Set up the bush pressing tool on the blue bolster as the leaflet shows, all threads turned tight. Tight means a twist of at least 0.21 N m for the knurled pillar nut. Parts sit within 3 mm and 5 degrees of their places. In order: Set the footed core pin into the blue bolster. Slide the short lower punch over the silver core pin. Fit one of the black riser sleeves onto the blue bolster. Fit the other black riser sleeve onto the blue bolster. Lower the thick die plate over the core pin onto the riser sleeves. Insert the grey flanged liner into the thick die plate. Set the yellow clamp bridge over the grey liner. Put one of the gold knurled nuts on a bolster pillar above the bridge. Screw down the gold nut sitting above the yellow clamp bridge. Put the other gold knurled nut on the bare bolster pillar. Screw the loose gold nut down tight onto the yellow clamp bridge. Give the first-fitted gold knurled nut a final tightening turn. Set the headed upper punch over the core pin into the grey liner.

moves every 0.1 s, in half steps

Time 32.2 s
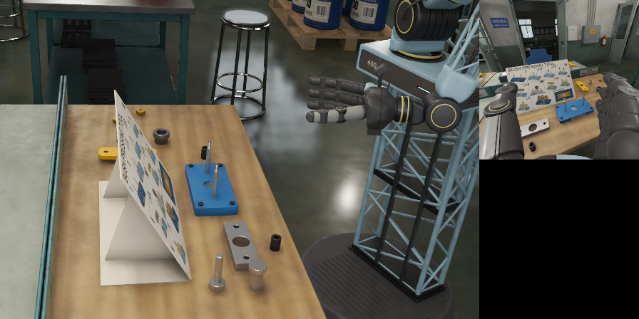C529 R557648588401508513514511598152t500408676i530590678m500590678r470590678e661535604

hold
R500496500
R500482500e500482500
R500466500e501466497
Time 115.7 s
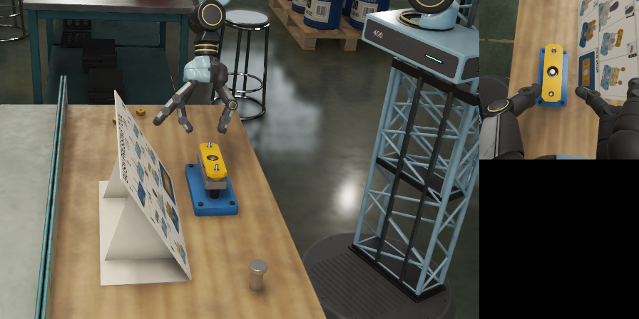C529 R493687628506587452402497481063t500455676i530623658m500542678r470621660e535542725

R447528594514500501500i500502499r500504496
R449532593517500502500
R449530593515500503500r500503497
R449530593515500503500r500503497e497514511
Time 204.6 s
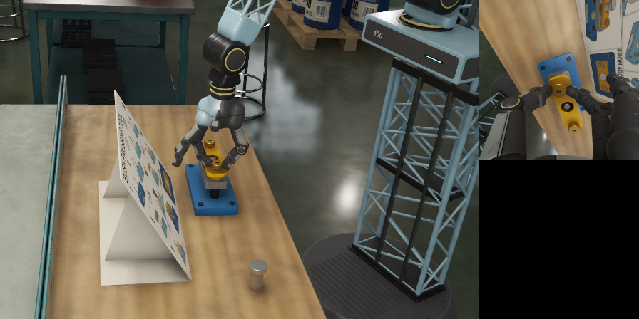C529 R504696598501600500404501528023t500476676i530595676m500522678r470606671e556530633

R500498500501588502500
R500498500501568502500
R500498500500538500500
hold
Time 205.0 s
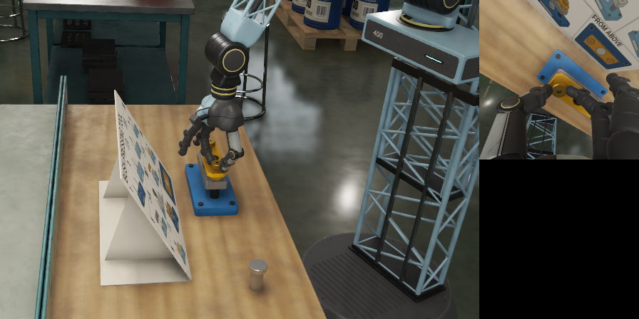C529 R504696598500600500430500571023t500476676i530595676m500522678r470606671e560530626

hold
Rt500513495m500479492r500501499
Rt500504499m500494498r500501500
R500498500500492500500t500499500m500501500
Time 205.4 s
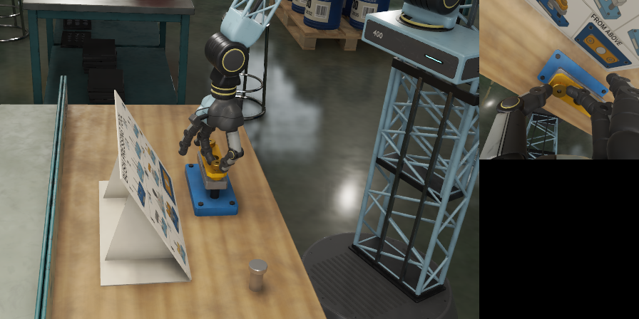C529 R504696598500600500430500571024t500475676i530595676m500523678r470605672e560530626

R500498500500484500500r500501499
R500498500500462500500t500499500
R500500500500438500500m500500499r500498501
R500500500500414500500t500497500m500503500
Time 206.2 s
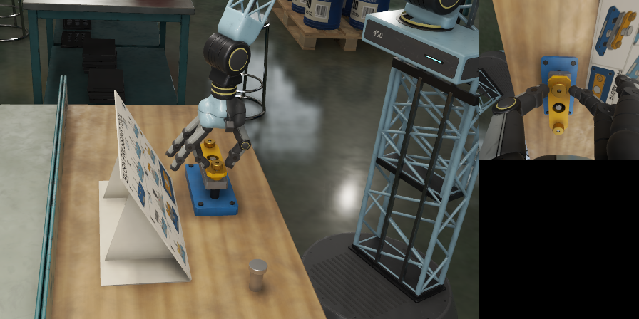C529 R504696598500600500403500474037t500469676i530610668m500529678r470616664e552530639

R500500500500388500500i500513490r500508493
R501500502500388500500i500510492
R500500500500388500500i500506495
R498500501500388500500r500502499
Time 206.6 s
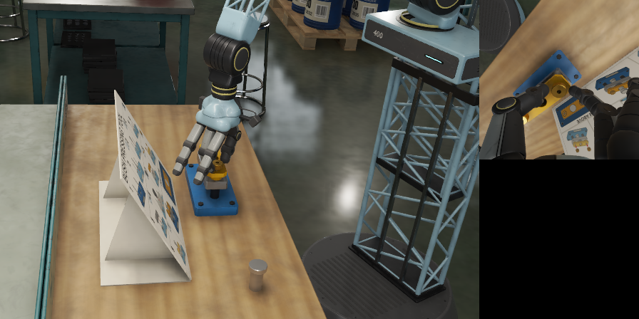C529 R504696598500600500453500412037t500469676i530623658m500529678r470623658e545532649

R498500501500390500500e465518556
R501500502500392500500
R501500502499392498500
R500500500499394498500
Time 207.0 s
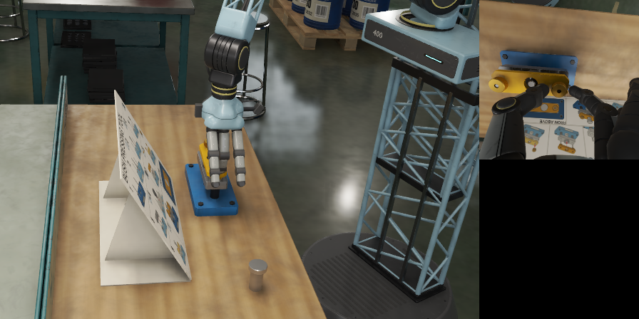C529 R504696598500600500531500405037t500469676i530624657m500529678r470625657e539535660

R500502500500398500500
R500502500500400500500
R500500500500402500500
R500500500500404500500
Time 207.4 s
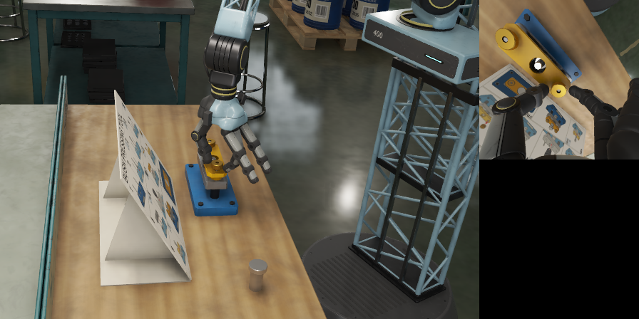C529 R504696598500600501587500451037t500469676i530624657m500529678r470625657e533540669

R500500500500406500500e478528542
R502500499500406500500
R500500500500408500500e475536550
R500500500500410500500
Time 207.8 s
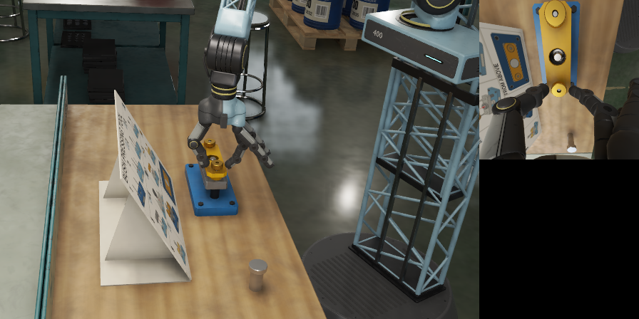C529 R504696598500600501598500518037t500469676i530624657m500529678r470625657e528547677

R500502500500422500500
R500500500500442500500
R500500500500462500500
R501500502499478498500e494512515
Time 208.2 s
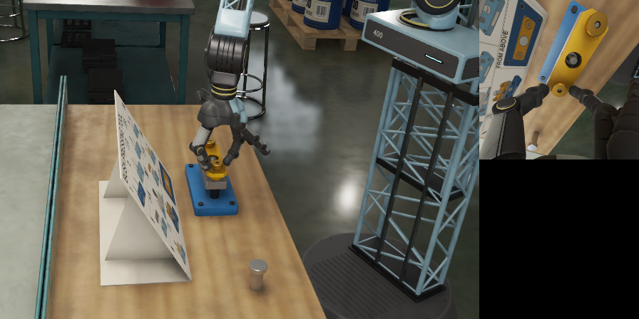C529 R504696598499600501581500559037t500469676i530624657m500529678r470625657e526551682

R500500500499488498500
R500500500498494501500
hold
R502500499500500500500
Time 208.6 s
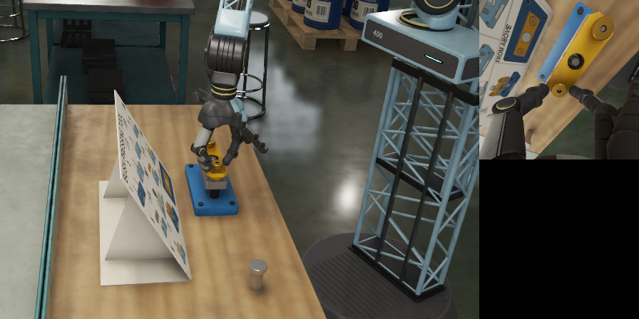C529 R504696598500600500577501564037t500469676i530624657m500529678r470625657e526552684

R500500500
hold
hold
hold
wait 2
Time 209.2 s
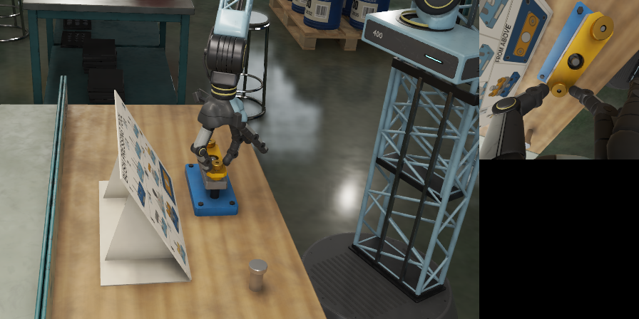C529 R504696598500600500577500564037t500469676i530624657m500529678r470625657e526552683

hold
R498500501t500504500m500496500
R498500501500502500500t500505500m500495500
Rt500505500m500495500
R500498500500504500500t500505500m500495500
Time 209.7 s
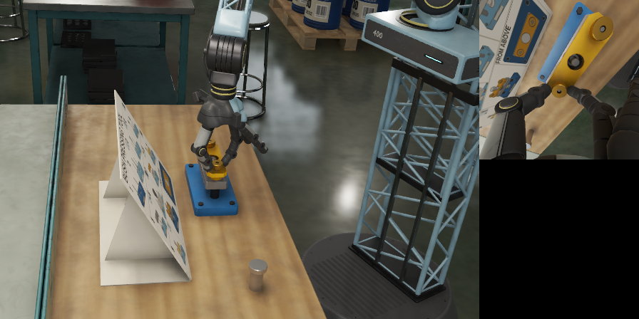C529 R504696598500600500577500563029t500473676i530624657m500525678r470625657e526552684

R500498500500512500500t500505500m500499500
R500500500500526500500t500503499m500494498
R503500501500554500500t500510496i500495505m500483493r500496504e519466460
R503500501500578500500t500516493i500493506m500472488r500493506
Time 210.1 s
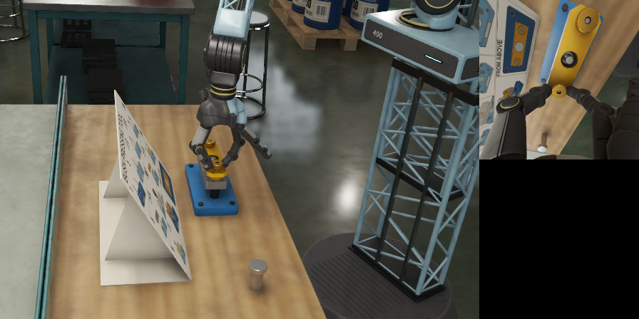C529 R504696599500600500592500539024t500475676i530622659m500523677r470623659e527549680

R501498497500592500500t500518493i500493506m500472488r500493506
R500498500500594500500t500519493i500492506r500492506
R500498500500596500500i500492506r500492506
R499496498500596500500t500518493i500492506r500492506
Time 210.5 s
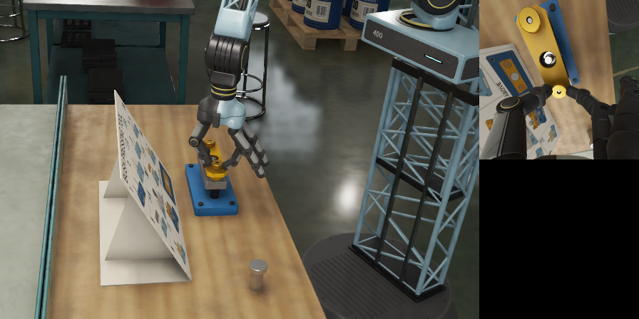C529 R504697598500600500596500471023t500476675i530613667m500522677r470613666e532542671

R499496498500598500500i500492505r500492505
R500496500500598500500i500493505r500492505
R499498498502600499500
R499498498502604499500i500496502r500494504
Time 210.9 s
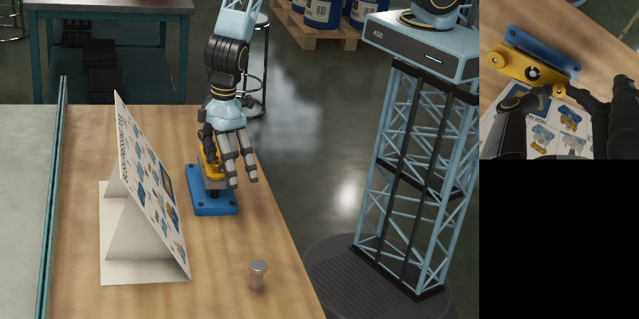C529 R504697598500600500552500415023t500476675i530606672m500522677r470605672e537537662

R500496500500606500500i500502499r500495503
R500496500500606500500i500502498
R498496501500606500500i500499500r500499500
R498496501500606500500e527486458
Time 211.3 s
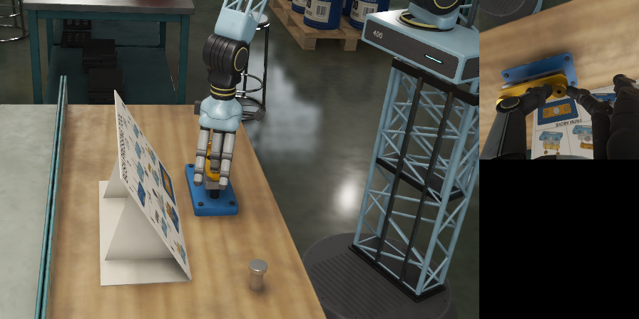C529 R504696598500600500478500403023t500476675i530604672m500522677r470600674e543533652

R500496500502606499500i500495503r500499500
R498496501502606499500i500495503r500497501
R498496501501606502500
R499496503501606502500i500498501r500496501
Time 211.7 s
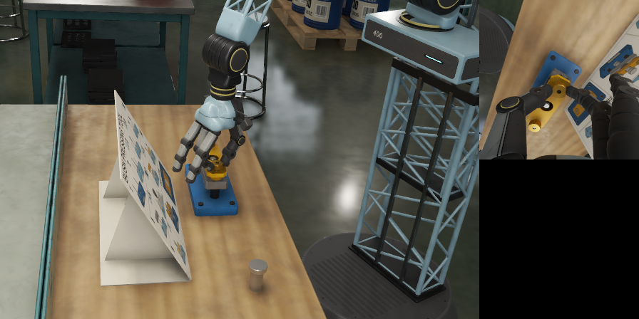C529 R504696598500600500421500438023t500476675i530600675m500522677r470598675e549531642

R499496503500606500500
R499496503502606499500
R499496503502606499500
R501496502500606500500
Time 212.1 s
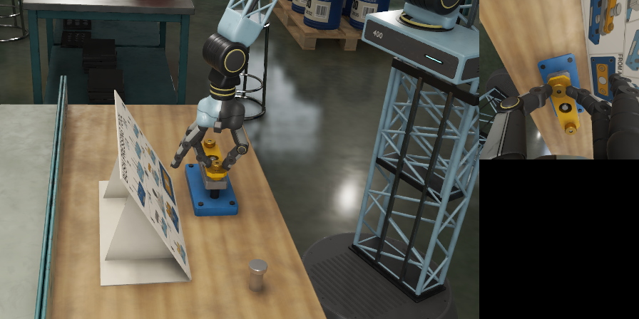C529 R503696598501600500402501521023t500476675i530599675m500522677r470595676e556530633

R501496502500600500500
R501496502500586500500e524500466
R501496502502564499500
R499496503502534499500
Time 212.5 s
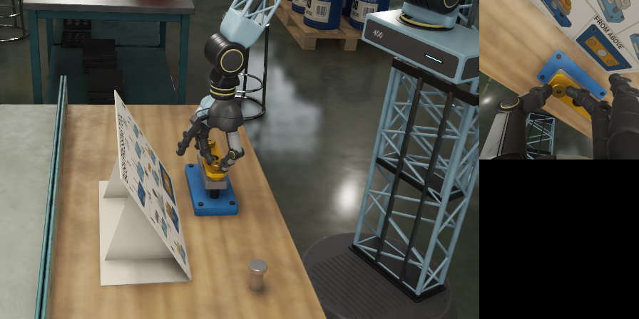C529 R503696598500600500429501570023t500476675i530599675m500522677r470595676e561530625

hold
hold
Rt500517494i500499500m500476491r500500501
Rt500508498m500489497
R501496502500492500500t500499500i500501500m500499500r500499500
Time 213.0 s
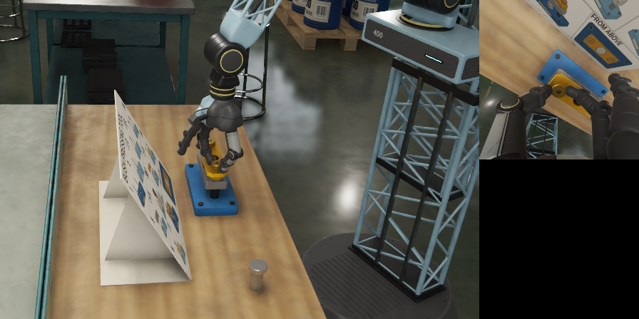C529 R503696598500600500430500571024t500475676i530598675m500522678r470596676e561531624

R501496502500484500500i500501500m500501500r500499500
R501496502500462500500r500500499
R500498500500438500500t500500499m500501499
R500500500500414500500t500499499i500501499m500502499r500503499
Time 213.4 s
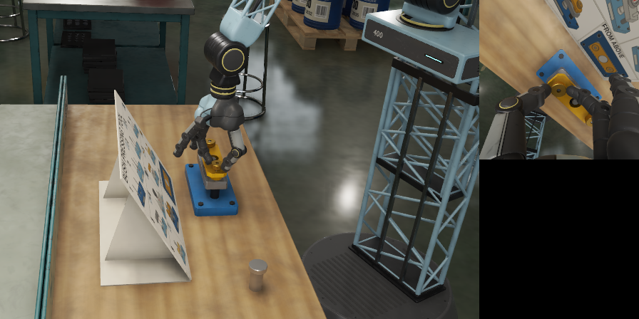C529 R503696598500600500414500550028t500473676i530599675m500524678r470594676e560530627

R501502502500396500500t500497499m500503499
R501500502499388498500m500503500
R502500499499388498500t500498500e461502558
R500500500498388501500i500512493m500501501r500513493
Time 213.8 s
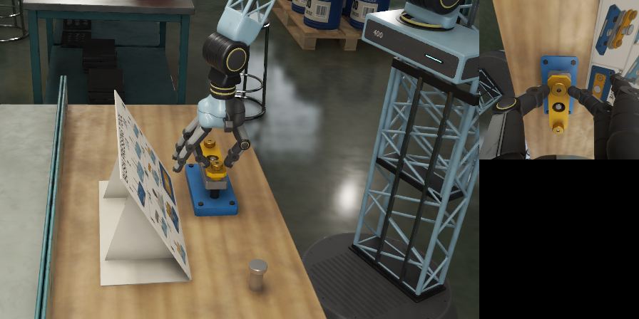C529 R504696598500600500403500475033t500470675i530600674m500527677r470597675e553530637

R500500500498388501500i500516490m500501501r500517490
R500500500499388498500i500516489m500501501r500516490
R500500500499388498500i500512490r500515489
R500500500500388500500i500509492r500511491
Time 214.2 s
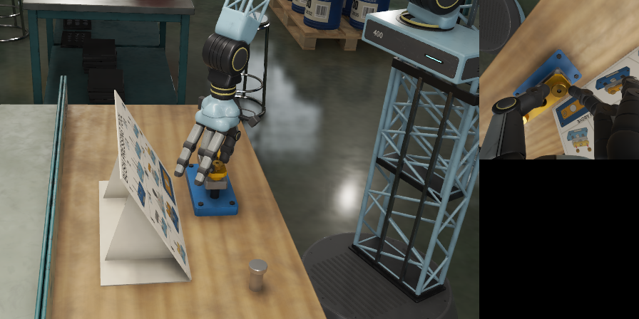C529 R504696598500600500453500412035t500470675i530617663m500528678r470616664e546531648

R500500500500390500500i500507495r500508494
R502500499500392500500
R500500500500392500500
R500500500500394500500
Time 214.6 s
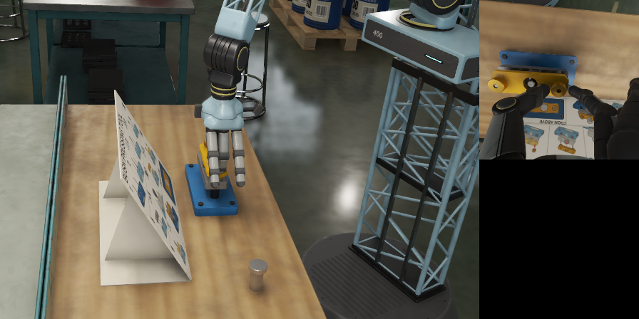C529 R504696598500600500531500405035t500470675i530624657m500528678r470624657e540534657

R500500500500398500500
R500502500500400500500
R500500500500402500500r500500499e472526552
R501500502500402500500
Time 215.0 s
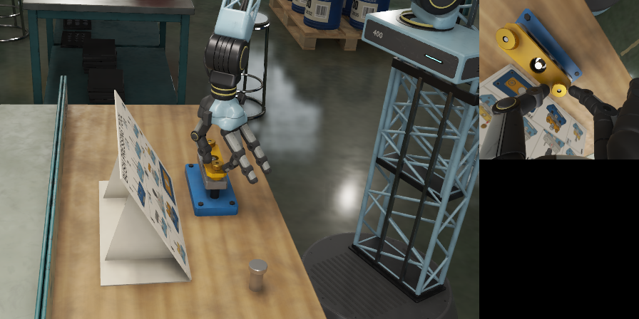C529 R504696598500600501587501451035t500470675i530624657m500528678r470624658e534539667

R501500502499404498500r500501499
R500500500499404498500
R500500500500404500500
R500500500500406500500e477536545
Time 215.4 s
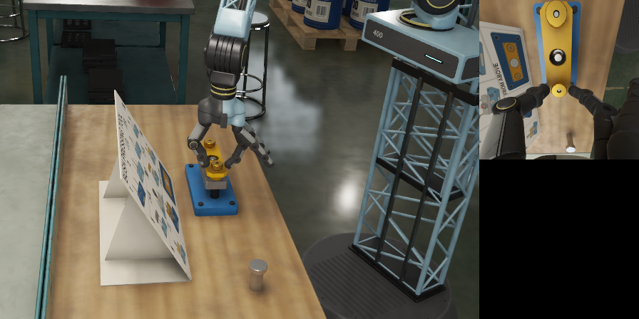C529 R504696598500600500598500519035t500470675i530624657m500528678r470625656e530545676

R502500499500424500500
R498500501498446501500
R500500500498466501500
R502500499500478500500
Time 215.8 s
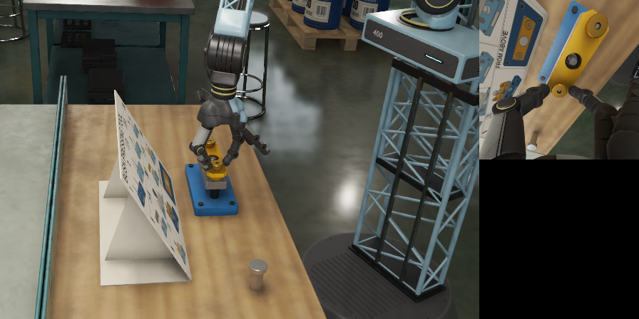C529 R504696598500600500582500558035t500470675i530624657m500528678r470625657e527550682

R500500500500488500500
hold
hold
Rm500499500
R499500498t500503501m500495500
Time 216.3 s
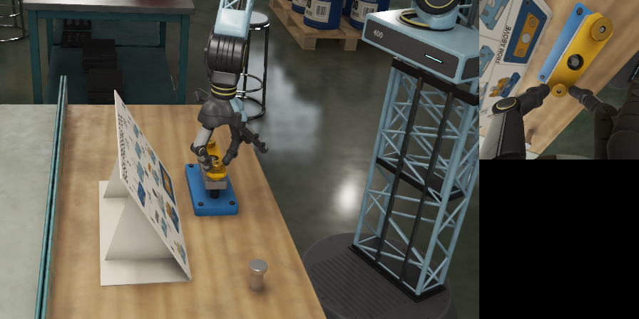C529 R504696598500600500577500564035t500470675i530624657m500528678r470625657e526550682

R501500497500502500500t500504501m500495500
R502500499500504500500m500494500
R500500500500512500500t500505500m500499500e500502500
R500500500500526500500t500506500
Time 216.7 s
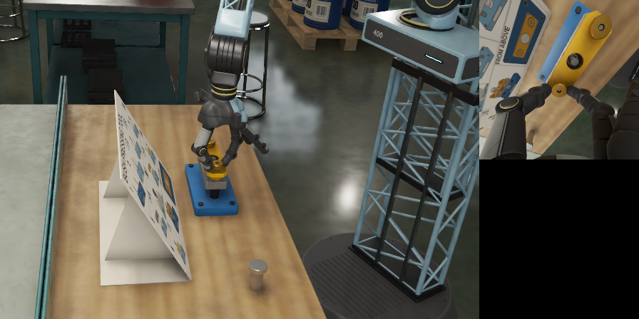C529 R504696598500600500580500560027t500474676i530624657m500524679r470625657e527550682

R500500500500554500500t500504499m500493498r500499501e519468460
R500500500500578500500t500510496i500495504m500481493r500494505
R502500499500592500500t500516493i500493506m500471488r500493506
R500500500500596500500t500518492i500492506m500469486r500492506
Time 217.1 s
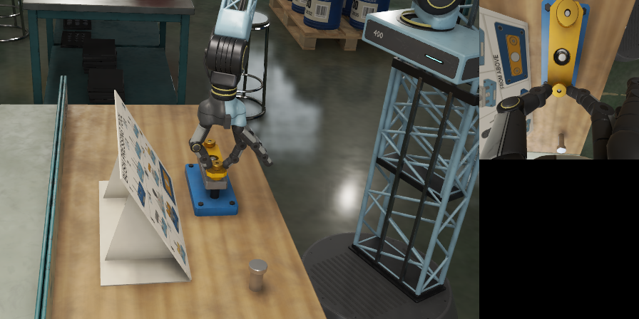C529 R504697598500600500599500514024t500475676i530620660m500522678r470620661e531544674

R500498500500598500500t500519492i500492506m500470487r500492506
R500498500502598499500t500518493i500492506r500492506
R500498500500600500500i500492505r500492505
R500498500500602500500i500492505r500492505
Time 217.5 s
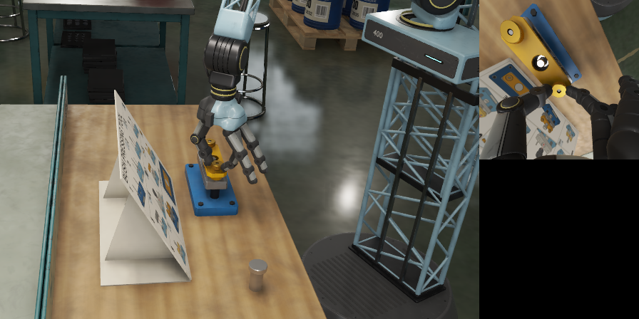C529 R504697598500600500584500445023t500476675i530611668m500522678r470611668e536538664

R500498500500602500500i500492505r500492505
R500498500500602500500i500492505r500492505
R500498500500604500500i500492505r500492505
R502496499502606499500i500493503r500493504
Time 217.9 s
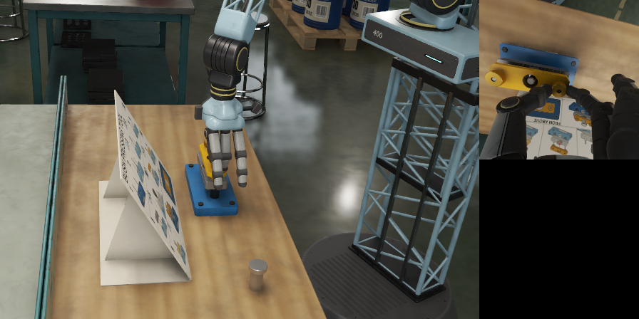C529 R504697598500600500524500403023t500476675i530601674m500522678r470601673e541534655

R502496499502606499500
R502498499500606500500
R502496499500606500500i500498501r500499500
R502496499500606500500
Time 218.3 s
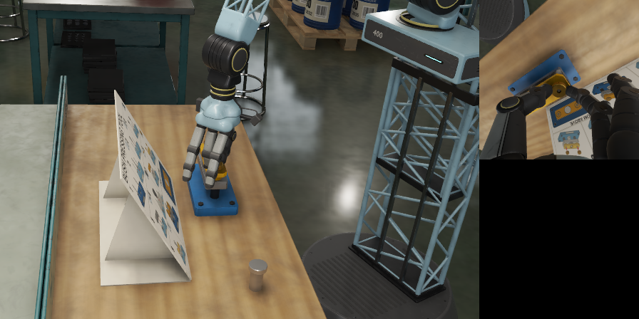C529 R504696598500600500449500414023t500476676i530596675m500522678r470597676e547531645

R502496499500606500500
R502496499502606499500t500519493r500498501
R502496499502606499500
R501496497500606500500
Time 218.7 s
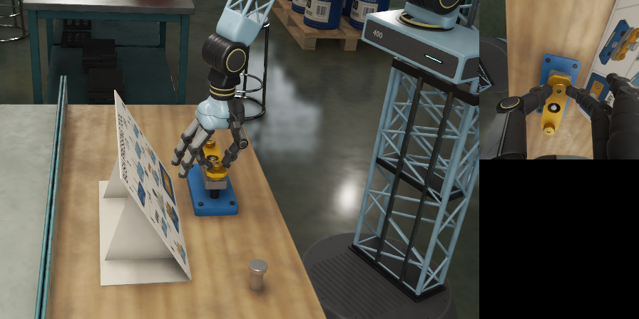C529 R503696598501600500403501475023t500476676i530595676m500522678r470595676e554530635

R501496497501606502500
R501496497500606500500
R501496497500600500500e527502462
R499496498500584500500
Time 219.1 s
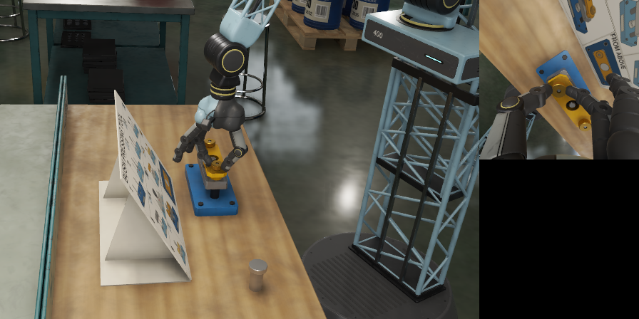C529 R504696598500600499413500549023t500476676i530595676m500522678r470595677e560530627

R499496498500562500500
R501496497500532500500
hold
R499496498
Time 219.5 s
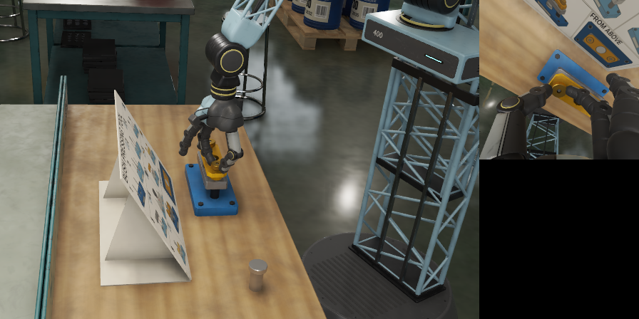C529 R504696598500600499431500572023t500476676i530595676m500522678r470595677e562531623

hold
R500500500500500500500
hold
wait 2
R499496498500496500500t500513495m500479492
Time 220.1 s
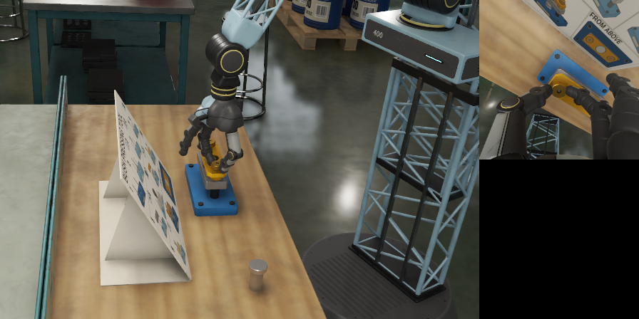C529 R504697599500600500431500573023t500476676i530595676m500522678r470595677e563531623

R499496498500494500500t500504499m500494498
R499496498500490500500t500499500m500501500
R499496498500482500500
R500498500500460500500t500499500
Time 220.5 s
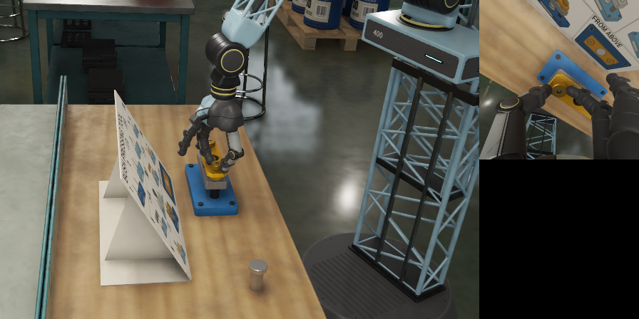C529 R503696598499600500427500568027t500474676i530595676m500524678r470595677e562530623

R500500500500436500500m500500499
R501500502499412498500t500497500m500502500
R502500499499396498500t500495500i500511494m500505500r500511494
R501500502500388500500t500495500i500517491r500517491
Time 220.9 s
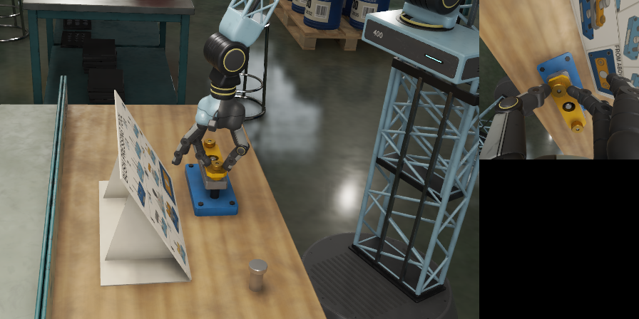C529 R503696598500600500401500516031t500471676i530597675m500526678r470597676e557530631

R501500502500388500500t500498500i500517490m500503500r500521487
R500500500500388500500i500516489r500516489
R500500500500388500500i500514490r500512490
R500500500500388500500i500510492r500509493
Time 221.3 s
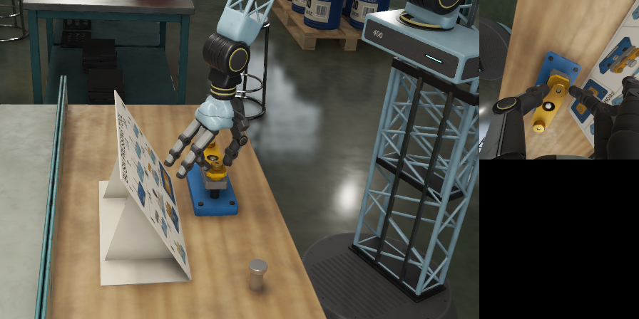C529 R503696598500600500421500438037t500469676i530619662m500529678r470619662e551530640

R501500502500388500500i500506495
R501500502500388500500
R500500500499388498500
R500500500499390498500
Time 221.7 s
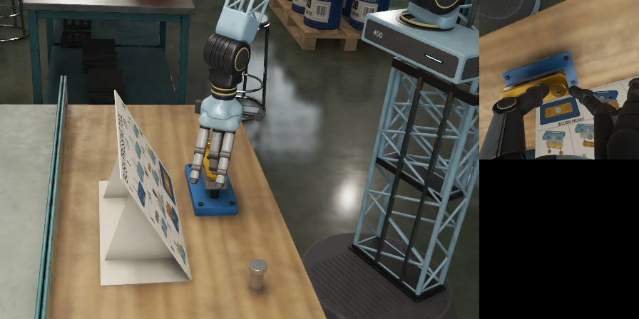C529 R504696598500600500492500400037t500469676i530624657m500529678r470624657e544532650

R498502501500392500500
R500502500500396500500r500500499
R502500499500398500500e471522551
R500500500500398500500r500502498
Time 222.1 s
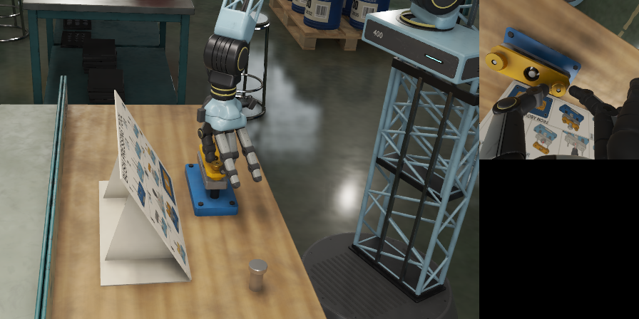C529 R504696598500600500564500423037t500469676i530624657m500529678r470621660e538536660

R501500502500398500500r500503497
R500500500500400500500r500503497
R502500499500400500500r500505496
R500500500500402500500r500503497
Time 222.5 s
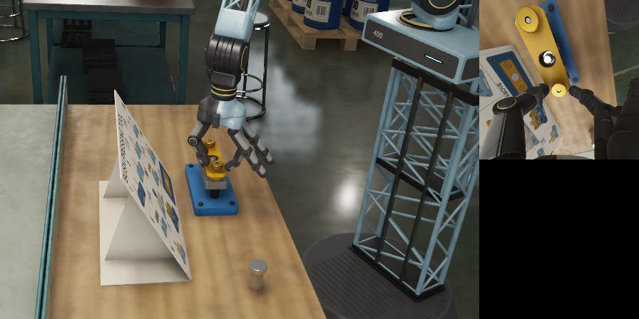C529 R504696598500600501599500487037t500469676i530624657m500529678r470621661e533541669

R500500500499404498500
R500502500499408498500r500504496e473538550
R500500500500426500500e476534548
R500500500498448501500r500505496
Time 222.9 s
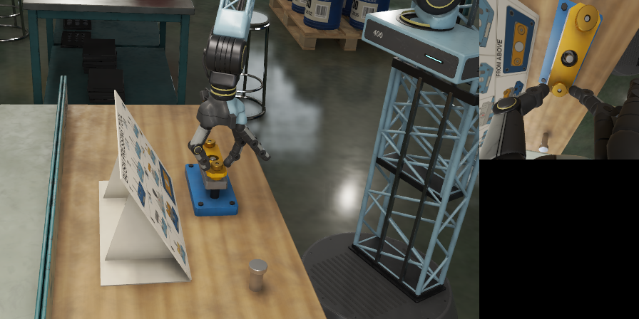C529 R504696598500600500587500549037t500469676i530624657m500529678r470621661e528548678

R502500499498468501500r500505496
R500500500500480500500
R498500501500490500500r500501499
R498500501500496500500r500501499
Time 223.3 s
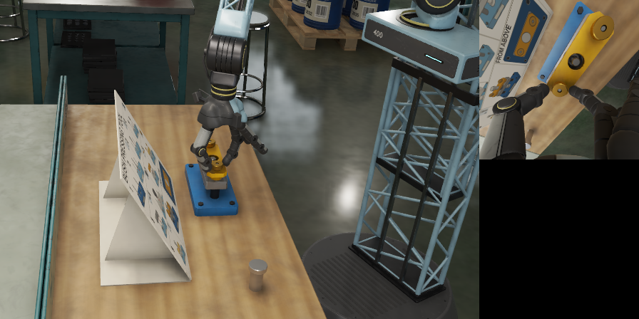C529 R504696598500600500577500564037t500469676i530624657m500529678r470624658e527549681

hold
hold
hold
Rt500502500m500498500
R503498501t500505500m500495500
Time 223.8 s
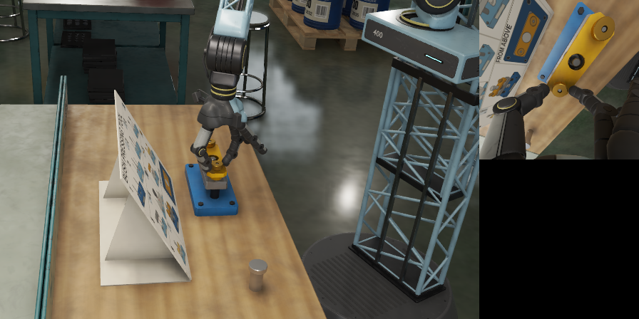C529 R504696598500600500577500564035t500470676i530624657m500528678r470623658e527549681

R503498501500502500500t500506500m500495500
R503498501500504500500t500506500m500495500
R500500500500512500500t500506500m500495500
R500500500500526500500t500502499m500498499
